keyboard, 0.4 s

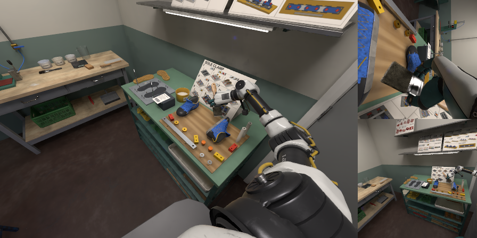R 235 528 650, -4 80 60, -100 -1 -6, 45, tips 15 14 124, 24 73 125, 7 74 125, -10 43 56, -22 42 51. Base. Head -30 45. Camera 670, 0 71 70, 100 0 0

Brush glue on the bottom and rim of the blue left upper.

> a8 r7 w7 x15
